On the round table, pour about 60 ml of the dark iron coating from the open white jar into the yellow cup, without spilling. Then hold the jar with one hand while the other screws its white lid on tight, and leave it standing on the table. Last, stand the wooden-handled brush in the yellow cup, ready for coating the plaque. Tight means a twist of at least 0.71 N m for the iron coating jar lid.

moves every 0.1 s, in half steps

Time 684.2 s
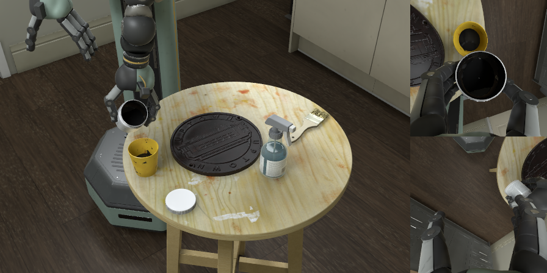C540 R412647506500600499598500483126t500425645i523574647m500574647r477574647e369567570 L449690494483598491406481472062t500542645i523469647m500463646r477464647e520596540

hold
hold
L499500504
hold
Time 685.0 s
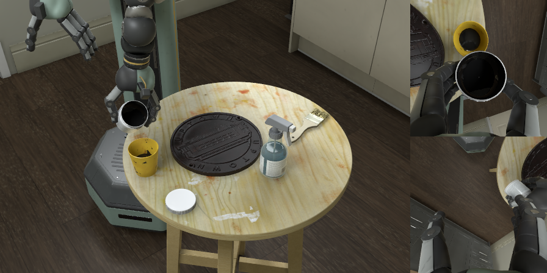C540 R412647506500600499598500482126t500425645i523574647m500574647r477574647e369567570 L449690494483598491406481472062t500542645i523469647m500463646r477464647e520596540

hold
hold
hold
hold
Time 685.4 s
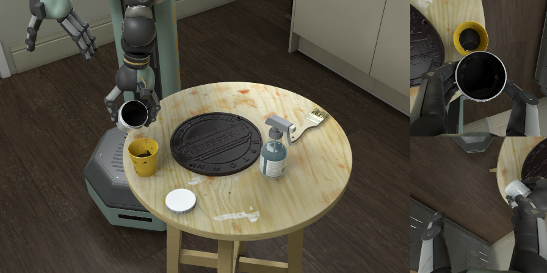C540 R412647506500600499598500482126t500425645i523574647m500574647r477574647e369567570 L449690494483598491406481472062t500542645i523469647m500463646r477464647e520596540

hold
hold
hold
hold
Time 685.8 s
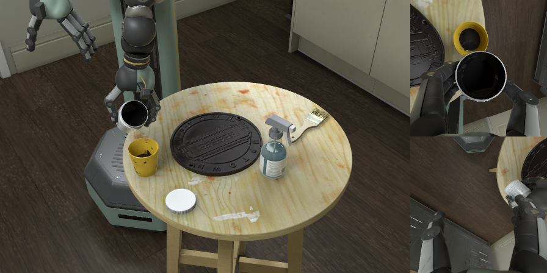C540 R412647506500600499598500482126t500425645i523574647m500574647r477574647e369567570 L449690494483598491406481472062t500542645i523469647m500463646r477464647e520596540

hold
hold
hold
hold
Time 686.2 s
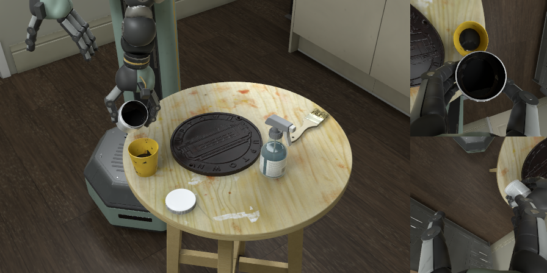C540 R412647506500600499598500482126t500425645i523574647m500574647r477574647e369567570 L449690494483598491406481472062t500542645i523469647m500463646r477464647e520596540

hold
hold
hold
hold
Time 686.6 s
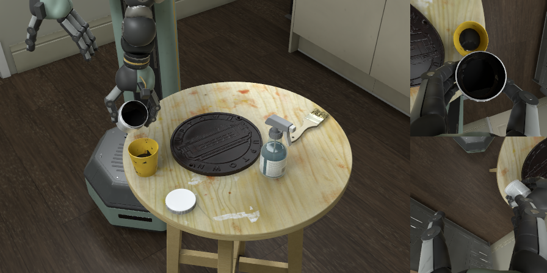C540 R412647506500600499598500482126t500425645i523574647m500574647r477574647e369567570 L449690494483598491406481472062t500542645i523469647m500463646r477464647e520596540

hold
hold
hold
hold
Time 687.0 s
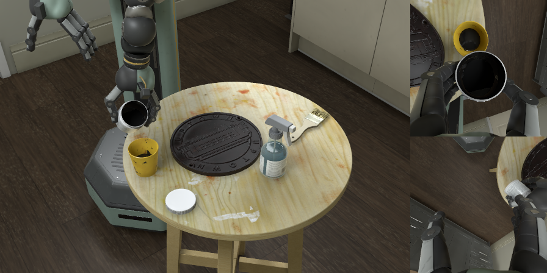C540 R412647506500600499598500482126t500425645i523574647m500574647r477574647e369567570 L449690494483598491406481472062t500542645i523469647m500463646r477464647e520596540

hold
L496492507493500496500
L493488513483500492500e487482501
L493484521477500486500e483474502
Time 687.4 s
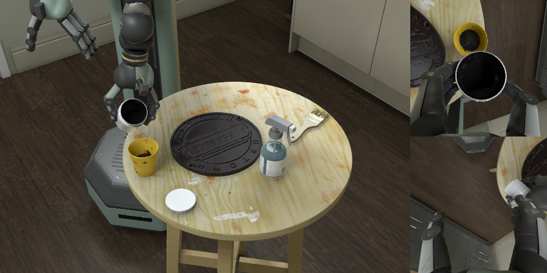C540 R412647506500600500598500483126t500425645i523574647m500574647r477574647e369567570 L449689495486598486405482473062t500542645i523469647m500463646r477464647e520594540

L496482528469500483500e479472503
L500486535465500484500e475474502
L503492540465500482500
L506500543467498482500
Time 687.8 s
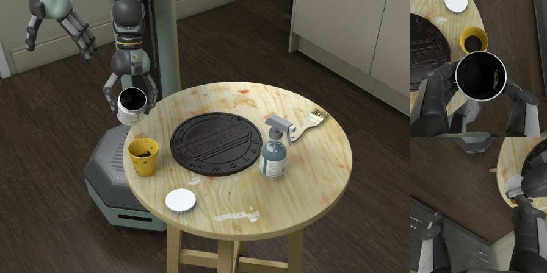C540 R412647506500600499598500482126t500425645i523574647m500574647r477574647e369567570 L449687501498593462404489476062t500542645i523469647m500463646r477464647e515588541

L509506541468494480500
L508512537468492480500e399482485
L508518535468490480500e362476492
L513528542469486483500e329482503
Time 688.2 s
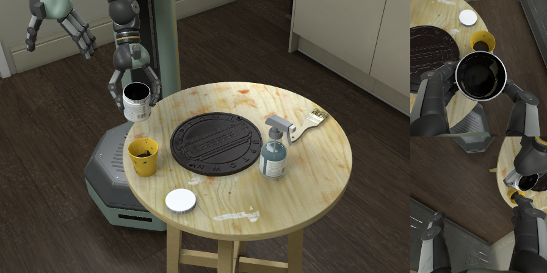C540 R412647506500600500598500482126t500425645i523574647m500574647r477574647e369567570 L452690509514580442404497473062t500542645i523469647m500463646r477464647e493583539

L518542547473482483500e310502515
L522558548482480490500e326524525
L526570547491478494500e366546520
L521566532499484498500e425556503
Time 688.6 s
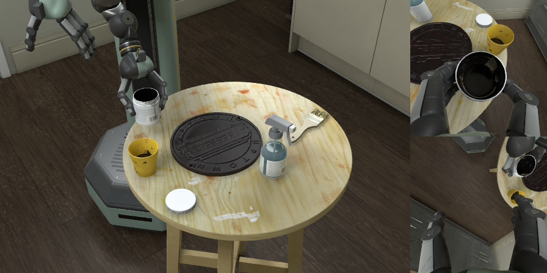C540 R411647506500600500598500483126t500425645i523574647m500574647r477574647e369567570 L456702518529569434408500460062t500542645i523469647m500463646r477464647e457588542

L510554517500492500500e464552494
L504538507
L501524504
L499510504
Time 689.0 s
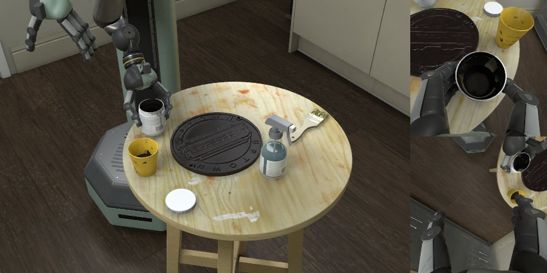C540 R412647506500600500598500483126t500425645i523574647m500574647r477574647e369567570 L458712520531569435410500457062t500542645i523469647m500463646r477464647e452596541

hold
hold
hold
hold
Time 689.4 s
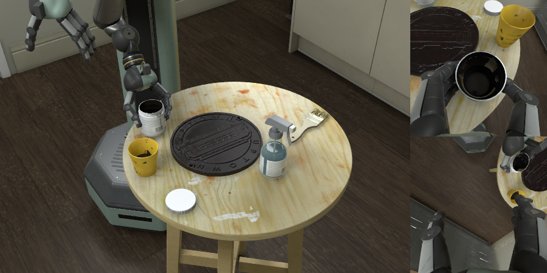C540 R412647506500600499598500482126t500425645i523574647m500574647r477574647e369567570 L458712520531569435410500457062t500542645i523469647m500463646r477464647e452597541

hold
hold
L502496500
hold
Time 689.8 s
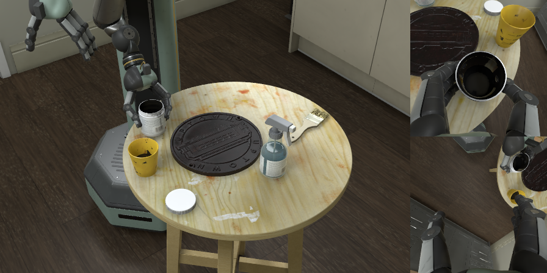C540 R412647506500600499598500482126t500425645i523574647m500574647r477574647e369567570 L458712520531569435410500457062t500542645i523469647m500463646r477464647e452597541

hold
hold
hold
hold
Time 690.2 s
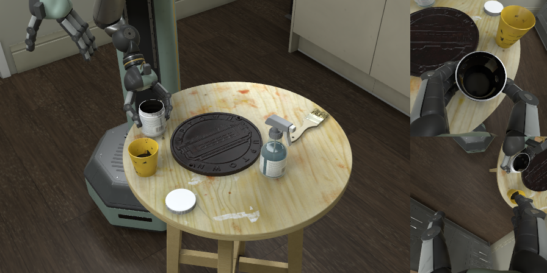C540 R412647506500600499598500483126t500425645i523574647m500574647r477574647e369567570 L458712520531569435410500457062t500542645i523469647m500463646r477464647e452596541

L500500502
L500504502
L500508502
L500508502
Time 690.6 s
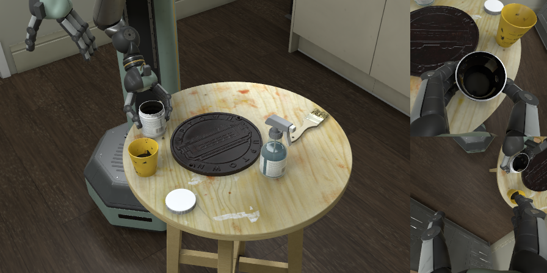C540 R412647506500600499598500483126t500425645i523574647m500574647r477574647e369567570 L458713520531569435410500457062t500542645i523469647m500463646r477464647e452598541

L500506502
L500506502
L499508504
L499496504
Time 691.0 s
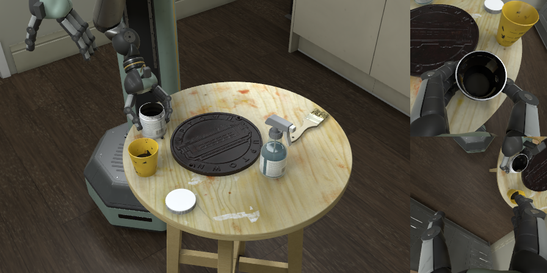C540 R412647506500600499598500483126t500425645i523574647m500574647r477574647e369567570 L458714520531569435410500457062t500542645i523469647m500463646r477464647e451599541

hold
hold
hold
hold
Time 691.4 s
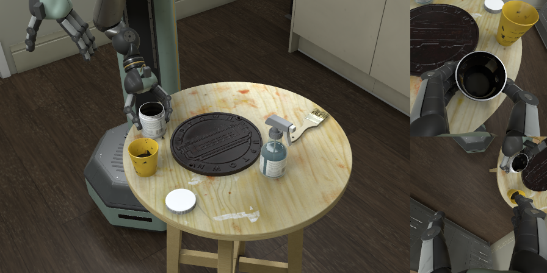C540 R412647506500600500598500482126t500425645i523574647m500574647r477574647e369567570 L458714520531570435410500457062t500542645i523469647m500463646r477464647e451599541

hold
hold
hold
Li500514496
